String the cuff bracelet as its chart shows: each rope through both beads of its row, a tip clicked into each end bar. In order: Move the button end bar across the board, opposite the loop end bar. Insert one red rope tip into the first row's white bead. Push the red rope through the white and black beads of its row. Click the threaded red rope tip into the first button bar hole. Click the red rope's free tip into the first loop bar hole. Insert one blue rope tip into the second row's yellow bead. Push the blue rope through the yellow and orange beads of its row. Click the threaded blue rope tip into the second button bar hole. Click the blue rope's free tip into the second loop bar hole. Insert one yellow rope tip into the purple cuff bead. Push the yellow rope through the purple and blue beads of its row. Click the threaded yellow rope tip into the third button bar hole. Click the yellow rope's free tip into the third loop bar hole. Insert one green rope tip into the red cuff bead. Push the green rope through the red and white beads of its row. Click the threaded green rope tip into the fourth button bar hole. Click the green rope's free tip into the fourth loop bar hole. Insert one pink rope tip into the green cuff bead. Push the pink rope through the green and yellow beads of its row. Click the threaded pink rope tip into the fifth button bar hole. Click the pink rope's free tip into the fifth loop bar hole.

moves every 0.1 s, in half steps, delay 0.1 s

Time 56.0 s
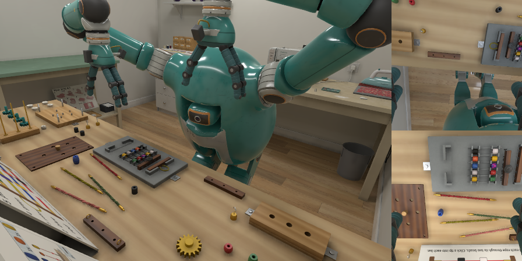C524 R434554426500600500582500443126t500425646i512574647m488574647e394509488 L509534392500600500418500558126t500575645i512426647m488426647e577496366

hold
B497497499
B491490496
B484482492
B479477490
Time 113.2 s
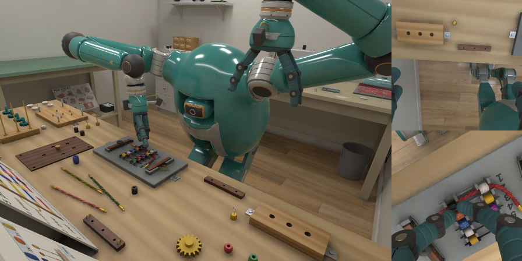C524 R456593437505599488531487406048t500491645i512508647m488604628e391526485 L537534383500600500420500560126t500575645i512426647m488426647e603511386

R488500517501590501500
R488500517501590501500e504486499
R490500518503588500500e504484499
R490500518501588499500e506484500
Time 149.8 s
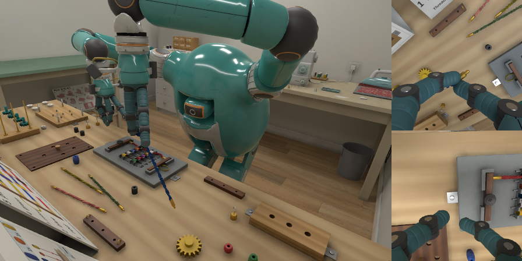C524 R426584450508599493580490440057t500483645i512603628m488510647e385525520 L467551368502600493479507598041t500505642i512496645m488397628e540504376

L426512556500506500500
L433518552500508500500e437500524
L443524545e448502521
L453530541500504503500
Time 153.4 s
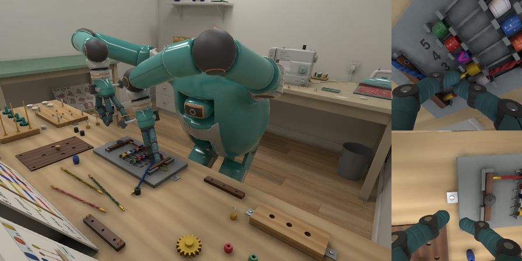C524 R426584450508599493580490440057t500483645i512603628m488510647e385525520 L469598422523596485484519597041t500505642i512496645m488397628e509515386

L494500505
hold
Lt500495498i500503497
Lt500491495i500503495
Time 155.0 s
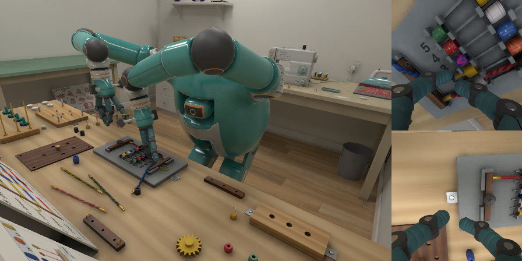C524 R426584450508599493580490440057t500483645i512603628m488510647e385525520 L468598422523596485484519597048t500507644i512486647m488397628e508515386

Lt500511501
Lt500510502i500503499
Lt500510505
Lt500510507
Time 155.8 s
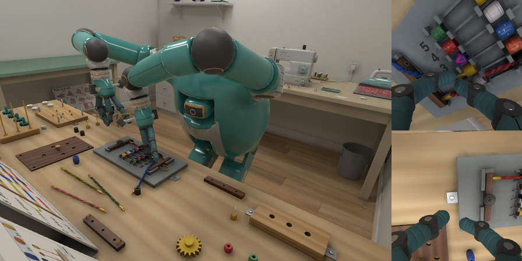C524 R426584450508599493580490440056t500484645i512602629m488512647e385525520 L468597423523596485484519597045t500505646i512491645m488397628e508515386

Ri500484512m500523505 Lt500512503
Ri500484510m500523503 Lt500514500
Rm500524502 Lt500514500
Rm500524499 Lt500514499
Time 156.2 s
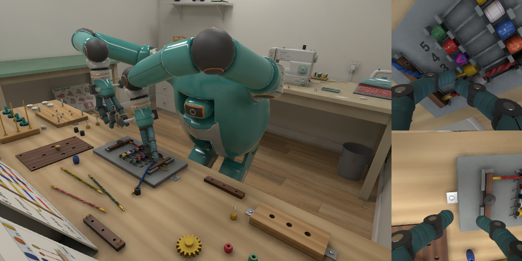C524 R426584450508599493580490440056t500487645i512584642m488538650e385525520 L469598422524596485484519597047t500507643i512491645m488397628e508515386

Rm500524498 Lt500513499
Rm500524496 Lt500512501
Rm500524494 Lt500509505
Rm500523492 Lt500506509
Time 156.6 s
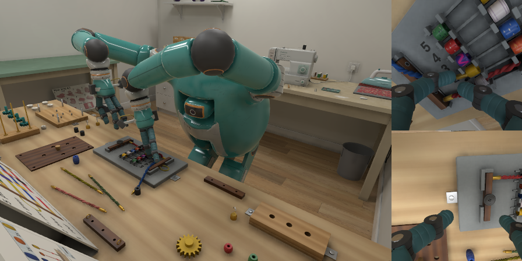C524 R426584450508599493580490440070t500488645i512582643m488568647e385525520 L469598422524596484484520597049t500509640i512491645m488397628e508515386

Rm500523490 Lt500498507
Rm500520489 Lt500496506
Rm500515491 Lt500500506
Rm500511493 Lt500504504
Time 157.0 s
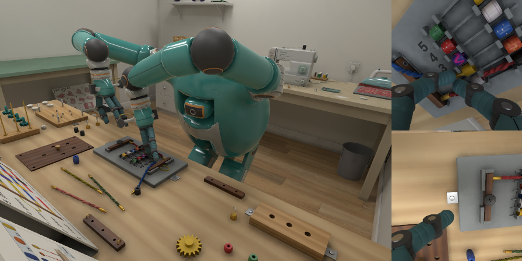C524 R426584451508599493580490440083t500488645i512582643m488593636e385525520 L468598423523596485484519597042t500502646i512491645m488397628e508515387

Rm500508495 Lt500510502
Rm500506496 Lt500515500
Rt500501500m500505496 L499502501
Rt500502499 L498494504t500514500
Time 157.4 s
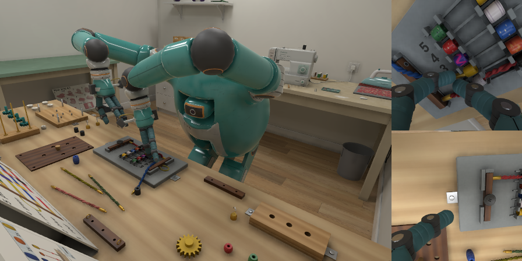C524 R426584450508599493580490440087t500488645i512582643m488602630e385525520 L468598422524596485484519597045t500506644i512491645m488397628e508515386

L498490504t500514499
L498486504
Rt500501499 L497474506t500507500
L499462501t500496501
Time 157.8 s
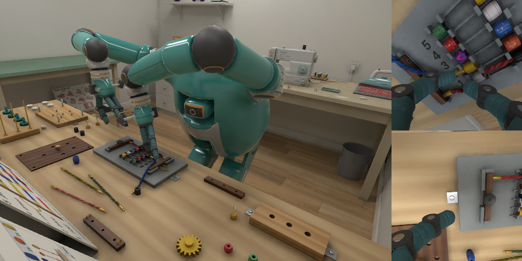C524 R426584451508599493580490440086t500490644i512582643m488603628e385525520 L468594423523596485484519597058t500518643i512491645m488397628e509513387

L513462488500480503500t500492502i500501501
L539478469498446510500t500492502e562474469
R520504486 L557490455497424517500e588472459
R554508461 L564492451495416518500e602474459
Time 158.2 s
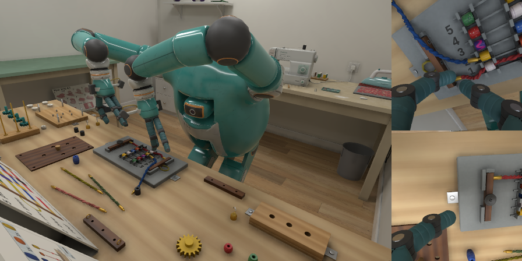C524 R427585449508599493580489440086t500490643i512582643m488603628e385525518 L475589417520598491451518585049t500510645i512491646m488397628e521508381

R578512443499500499500 L564492451495414518500e607478465
R585512439 L564494451495414518500
R585512439 L562492452495414515500
R584512440499500499500 L562492452497414511500
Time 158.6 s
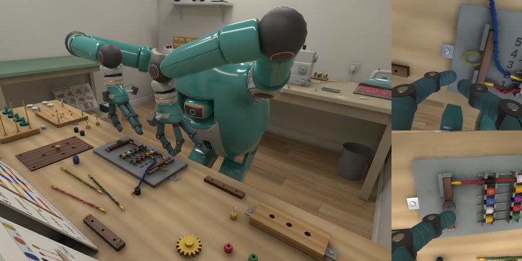C524 R445587437509599493579489440086t500490643i512582643m488603628e387528494 L489587407510600498408510537048t500509645i512491646m488397628e545505374

R585512442497500497500e537506399 L561492451497414506500e599496495
R584512440e544504404 L561494451499412501500e592498501
R581518443e548508408 L561494451500412500500e589506504
R575530446499500499500e549516418 L561492451499414499500
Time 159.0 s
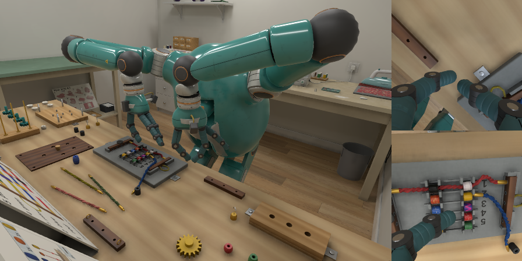C524 R463590424510599492579488440086t500490643i512582643m488603628e397529472 L502586396506600502404506472048t500509645i512491646m488397628e567505374

R558528459 L561492451499414499500
R527514482 L562492452499412499500
R506502497499500499500 L548494463500432500500
L522498482500468500500
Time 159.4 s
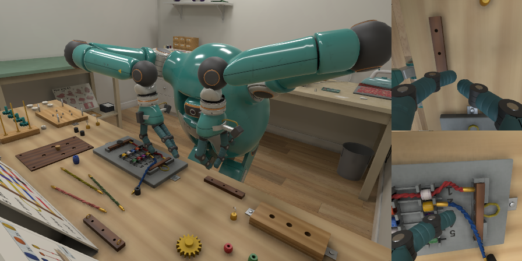C524 R471594419510599492579487440086t500490643i512582643m488603628e402531464 L515584386504600505437506423048t500509645i512491646m488397628e585510377

hold
hold
hold
R507512499499500499500
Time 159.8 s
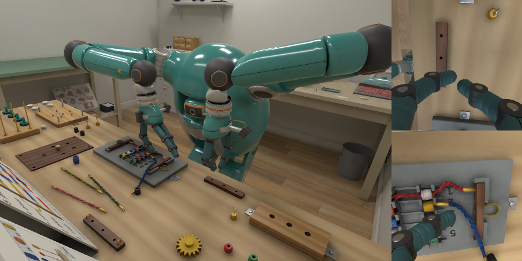C524 R471594419511599492579487440086t500490643i512582643m488603628e402531465 L515584386504600505440506421048t500509645i512491646m488397628e586510377

R514526498
R511528498 L500500500
R504520499
R499512499
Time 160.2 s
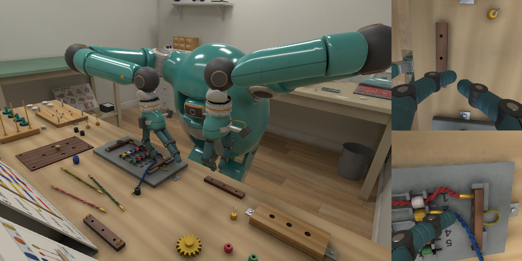C524 R473599418511599491579486440086t500490643i512582643m488603628e403535463 L515584386504600505439506421048t500509645i512491646m488397628e586510377

R496504498
R493502501
R489502505
R488502508
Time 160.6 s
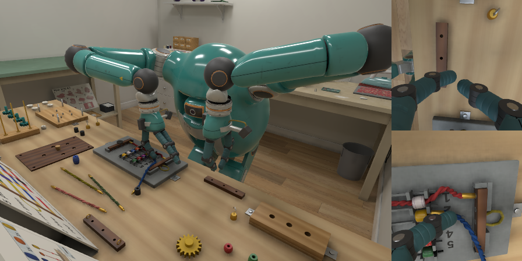C524 R471599419511599491579486440084t500492643i512582643m488603628e402535464 L515584386504600505439506421048t500509645i512491646m488397628e586510377

R491500511
R500486508
R503474503t500499500
R497474497
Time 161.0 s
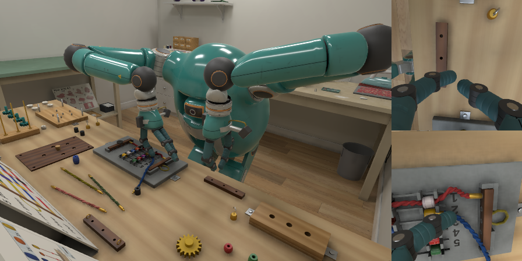C524 R471597420511599491579486440085t500491643i512582643m488603628e401533465 L515584386504600505439506421048t500509645i512491646m488397628e586510377

R492482494t500500501
R493492496
Rt500499501
hold
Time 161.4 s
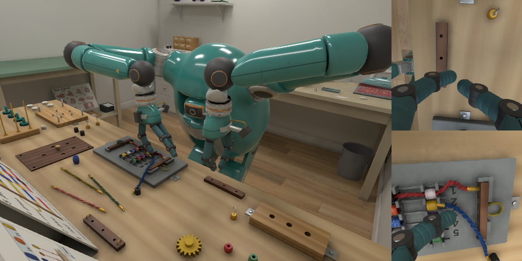C524 R469594419511599491579486440085t500490644i512582643m488603628e401532466 L515584386504600505439506421048t500509645i512491646m488397628e586510377

hold
hold
hold
hold
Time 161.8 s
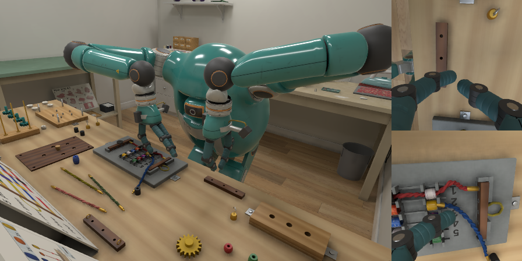C524 R470594419511599491579486440086t500490644i512582643m488603628e401532466 L515584386504600505439506421048t500509645i512491646m488397628e586510377

hold
R510504485
R519508471
R515512478
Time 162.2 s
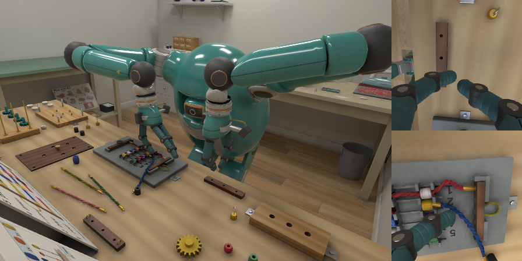C524 R472595416511599491579486440086t500490644i512582643m488603628e403533463 L515584386504600505439506421048t500509645i512491646m488397628e586510377

R504516493
R500518500e501502499
R500518503
R500510506
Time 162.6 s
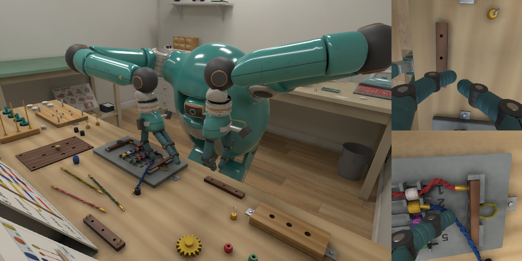C524 R472599416511599491579486440086t500490644i512582643m488603628e404534462 L515584386504600505439506421048t500509645i512491646m488397628e586509377

R498506513
R495502515
R492502515t500499500
R492502515
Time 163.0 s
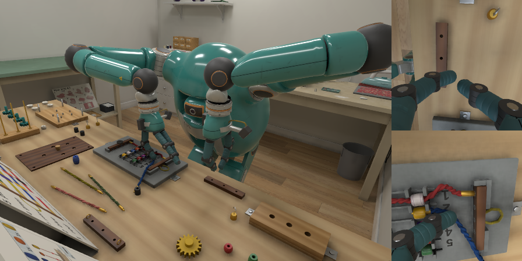C524 R471599418511599491579486440084t500492643i512582643m488603628e402534464 L515584386504600505439506421048t500509645i512491646m488397628e586509377

R494498514
R497486508t500499501
R500474500
R499476496
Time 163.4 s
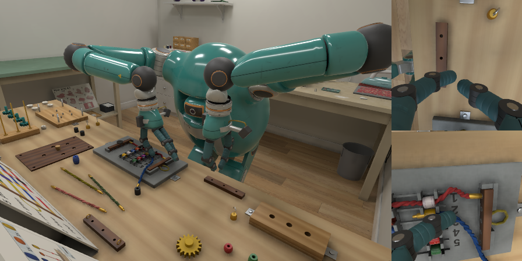C524 R471596420511599491579486440085t500490644i512582643m488603628e401533466 L515584386504600505439506421048t500509645i512491646m488397628e586509377

R495482494
hold
R499498499
R500500500
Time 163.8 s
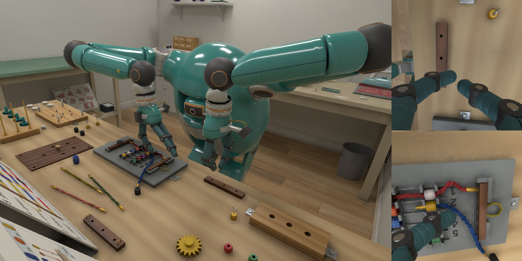C524 R470594419511599491579486440085t500491644i512582643m488603628e401532466 L515584386504600505439506421048t500509645i512491646m488397628e586509377

hold
hold
R508504485501500499500
R512510472
R509514478
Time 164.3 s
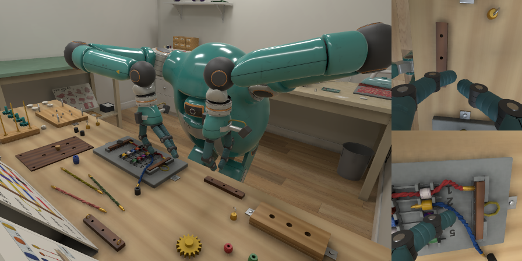C524 R471595417512599492579486440085t500491644i512582643m488603628e403533464 L515584386504600505439506421048t500509645i512491646m488397628e586509377

R503516492
R500518500
R500518503
R500512506
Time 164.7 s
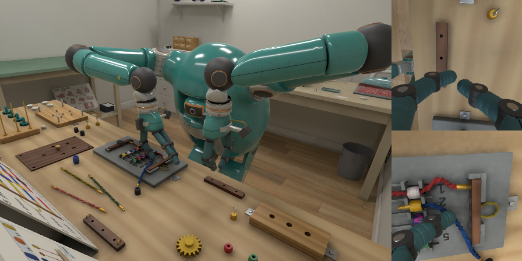C524 R472599416512599492579486440085t500491644i512582643m488603628e403535463 L515584386504600505439506421048t500509645i512491646m488397628e586509377

R498504513
R495502515
R495502515
R495502515
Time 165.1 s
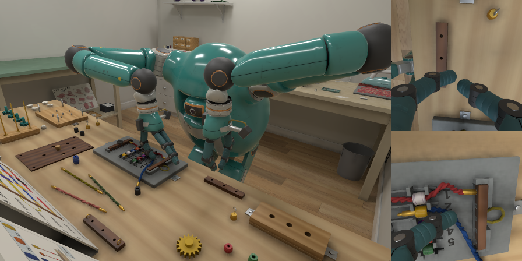C524 R471599418512599492579486440084t500492643i512582643m488603628e402535464 L515584386504600505439506421048t500509645i512491646m488397628e586509377

R495498515
R498486510
R497474503
R473476515e481480529
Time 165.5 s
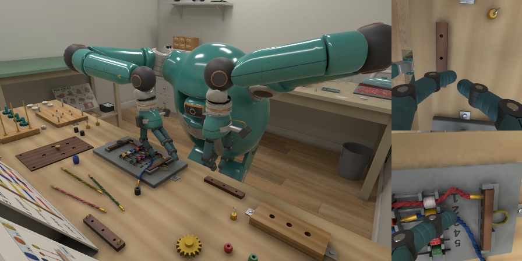C524 R470596421512599492579486440085t500491644i512582643m488603628e400534466 L515584386504600505439506421048t500509645i512491646m488397628e586509377

R450484528t500499500e466484551
R460492524e473494542
R486496508e490498515
Re499500501
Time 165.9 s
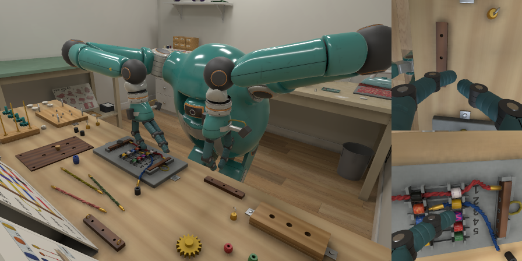C524 R463594425512599492579485440086t500490644i512582643m488603628e395532474 L515584386504600505439506421048t500509645i512491646m488397628e586510377

hold
hold
hold
hold
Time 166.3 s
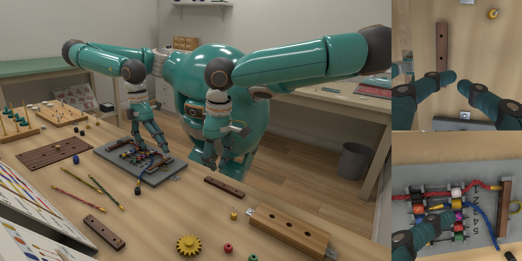C524 R463594425512599492579486440086t500490644i512582643m488603628e396532474 L515584386504600505439506421048t500509645i512491646m488397628e586510377

R484504504
R470508509500500503500
R477514508
R491516503
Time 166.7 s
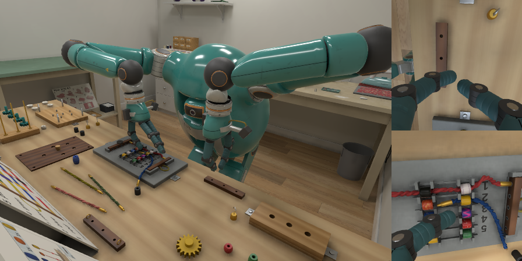C524 R459596426511599492579486440086t500490644i512582643m488603628e394533477 L515584386504600505439506421048t500509645i512491646m488397628e586510377

R500520500
R501520499
R503512503
R503504506t500501499
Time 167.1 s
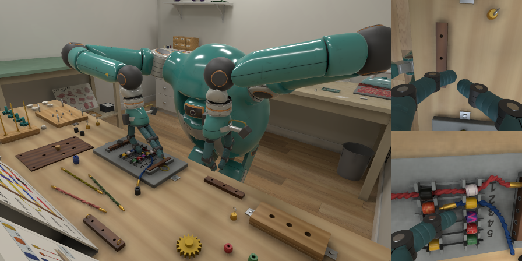C524 R459599426511599492579486440084t500492643i512582643m488603628e394535476 L515584386504600505439506421048t500509645i512491646m488397628e586510377

R503502506t500502497
R501500501t500502496
R504492499t500502496
R507484496t500499501
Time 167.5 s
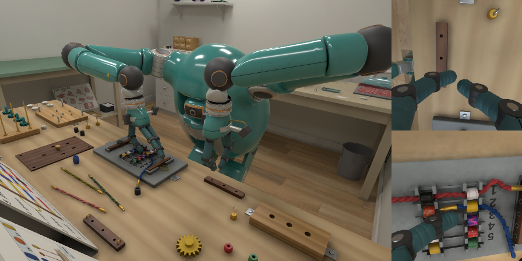C524 R460599426511599492579487440081t500494639i512582643m488603628e394534476 L515584386504600505439506421048t500509645i512491646m488397628e586510377

R513488499t500497504
R517496503t500496505
R513508505
R504514502t500498502
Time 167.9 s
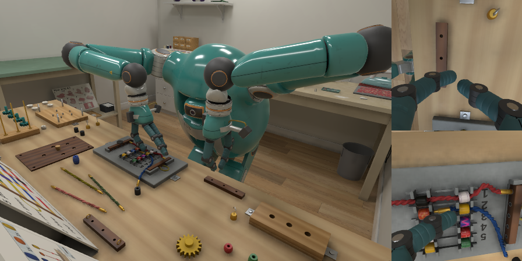C524 R463598427511599492579487440085t500491643i512582643m488603628e395534474 L515584386504600505439506421048t500509645i512491646m488397628e586510377

R496512504
R490506507t500501499
R488504508t500502497e494492514
R488500508t500501496e494492514 Le499500499
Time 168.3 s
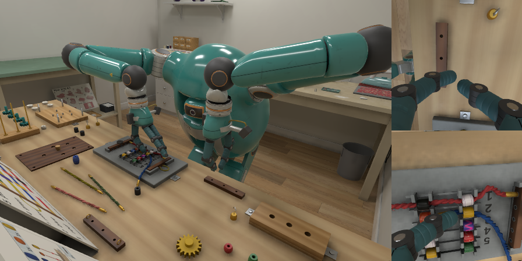C524 R461599428511599492579487440083t500493642i512582643m488603628e394534476 L515584386504600505439506421048t500509645i512491646m488397628e586509377

R494490503t500501496
R503484500t500498501
R512484492t500497504
R514500489t500497505
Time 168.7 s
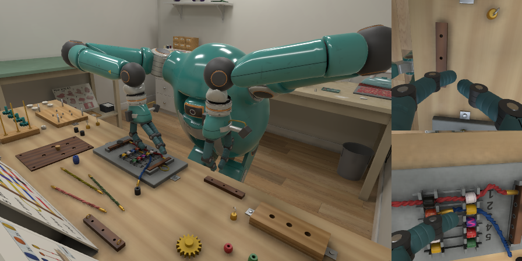C524 R461597428511599492579486440084t500492641i512582643m488603628e394533476 L515584386504600505439506421048t500509645i512491646m488397628e586510377

R509512492t500498503
R503518497
R496514504t500499501
R490506507t500501500
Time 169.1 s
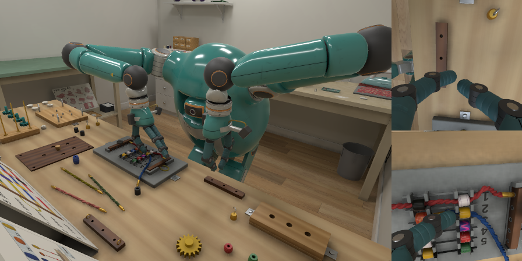C524 R462599427511599492579487440084t500492643i512582643m488603628e395534474 L515584386504600505439506421048t500509645i512491646m488397628e586510377

R488504508t500502498
R488502508t500501496
R494490505t500498497
R501478499t500498497
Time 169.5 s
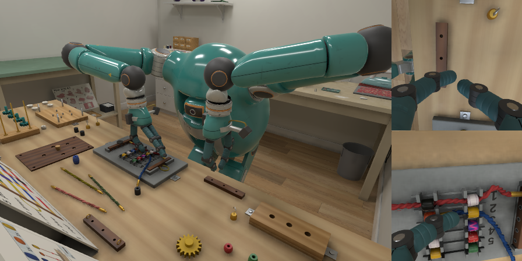C524 R460599428511599492579486440082t500494639i512582643m488603628e393534477 L515584386504600505439506421048t500509645i512491646m488397628e586510377

R510484493t500497502
R514500489t500498504
R512512492t500498505
R503518497t500498504
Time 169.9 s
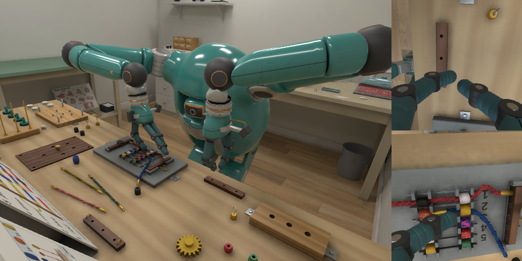C524 R463598427511599492579487440085t500491642i512582643m488603628e395534474 L515584386504600505439506421048t500509645i512491646m488397628e586510377

R494514503t500499502
R490506507
R488504508t500499501
R490500510t500499499
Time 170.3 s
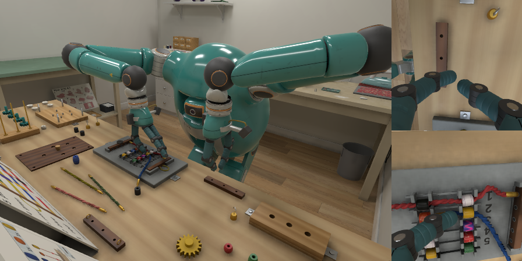C524 R461599428511599492579486440083t500493643i512582643m488603628e394535476 L515584386504600505439506421048t500509645i512491646m488397628e586510377

R494488505t500500497
R499474499t500499497e500482503
R503472489t500500499e506478497 Le499498501
R505482485t500499502
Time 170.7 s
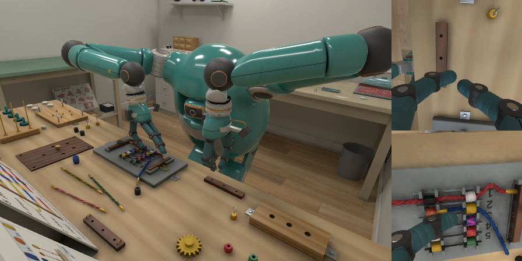C524 R461595427511599492579487440084t500492640i512582643m488603628e394532476 L515584386504600505439507421048t500509645i512491646m488397628e586511377

R503490489t500498503
Rt500498503
hold
hold
R506512503499500499500
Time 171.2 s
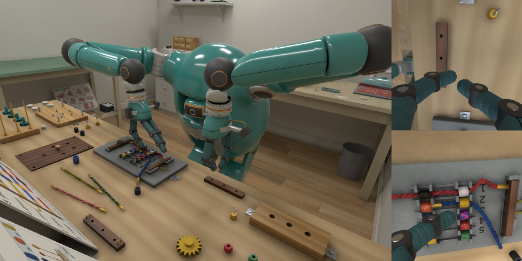C524 R461594426511599492579487440086t500490644i512582643m488603628e395531475 L515584386504600505439506421048t500509645i512491646m488397628e586510377

R510522505
R508524503
R503520503
R496512504
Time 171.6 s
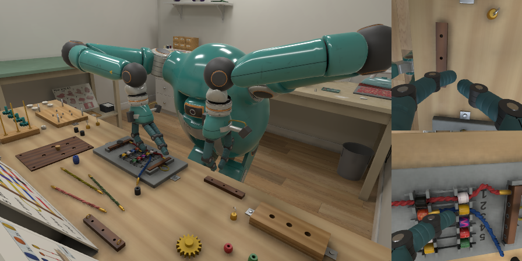C524 R463598427511599491579486440086t500490644i512582643m488603628e395534474 L515584386504600505439506421048t500509645i512491646m488397628e586510377

R491504505
R491502508
R491500508
R496490504
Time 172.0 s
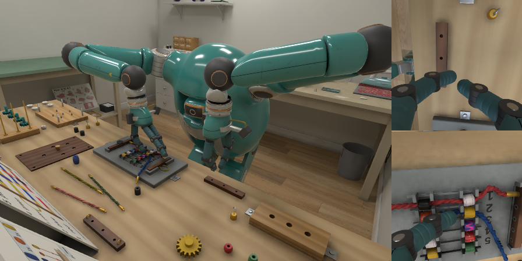C524 R461599428511599491579486440084t500491643i512582643m488603628e393534477 L515584386504600505439506421048t500509645i512491646m488397628e586510377

R501482499t500500499
R509486492t500501499
R514500489t500501500
R510512493t500499501
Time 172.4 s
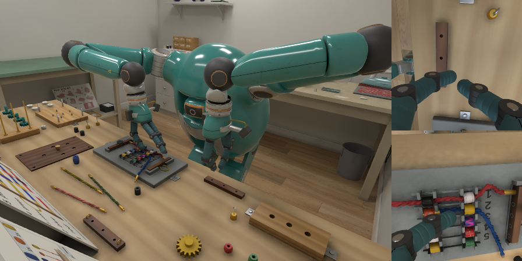C524 R462597427511599491579486440084t500491642i512582643m488603628e394533475 L515584386504600505439506421048t500509645i512491646m488397628e586510377

R501516499
R494512503
R491504505
R488502508
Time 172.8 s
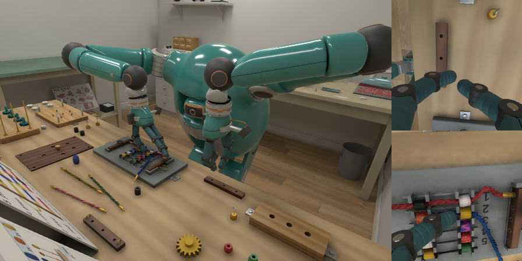C524 R462599427511599491579486440084t500491643i512582643m488603628e394535475 L515584386504600505439506421048t500509645i512491646m488397628e586510377

R491500508
R496490504
R501480499t500499500
R510488493
